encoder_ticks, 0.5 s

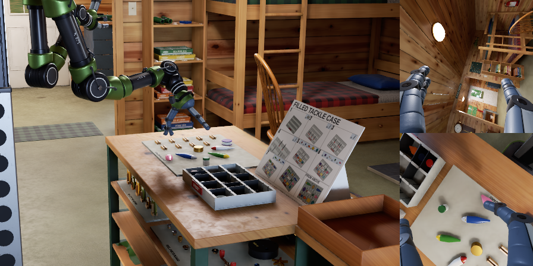R joints -23 14 84 -49 -91 -120, 538 -149 127, -11 -28 -95, -69 71 -13, 126, tips 0 -104 126, 12 39 146, -12 77 145. L joints 48 -6 143 0 -70 0, 410 587 524, 64 71 29, 19 22 -96, 126, tips 0 75 145, 12 -74 147, -12 -74 147. Torso joints 777. Base. Camera -191 -2226 718, 35 90 -26, 93 -36 1
1786,2202,3004,1487,1014,686,126,0,-104,126,12,39,146,-12,77,145,2597,1975,3680,2051,1252,2045,126,0,75,145,12,-74,147,-12,-74,147,777,0,0,2048

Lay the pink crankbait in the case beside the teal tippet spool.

1788,2202,2997,1488,1020,691,126,0,-103,127,12,39,147,-12,77,145,2597,1969,3675,2051,1263,2045,126,0,75,145,12,-74,147,-12,-74,147,765,0,0,2048
